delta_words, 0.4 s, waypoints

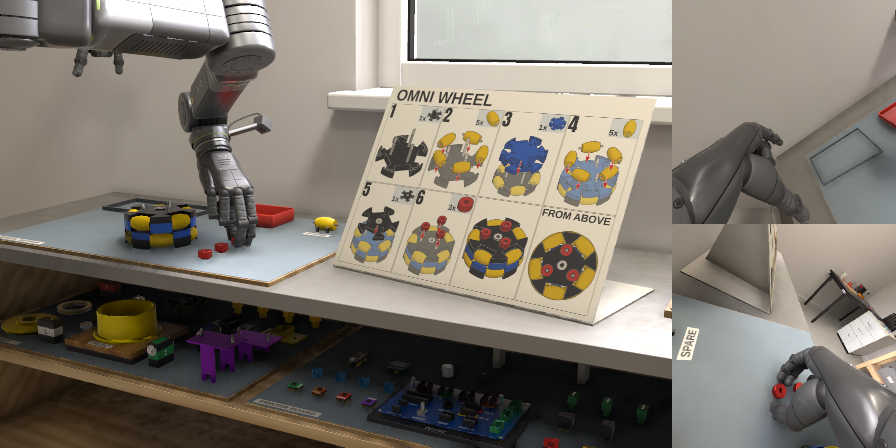R -164 335 1396, 0 100 0, 46 0 -89, 30, tips 15 25 124, 23 69 125, 6 70 126, -10 40 66, -22 39 60. L -441 78 1665, 0 100 0, -48 0 -88, 66, tips 15 10 124, 15 -98 126, 6 -44 75, -10 -40 67, -22 -39 60. Base. Camera 361, 0 22 98, 100 1 0

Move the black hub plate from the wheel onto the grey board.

R right 1 up 46 away 1 tipaway 0 open 1t500500500i500500500m500500500r500500500l500500500 L right 29 down 37 near 47 tipaway 0 close 23t500487501i501521482m500500500r500500499l500500499 B500500500
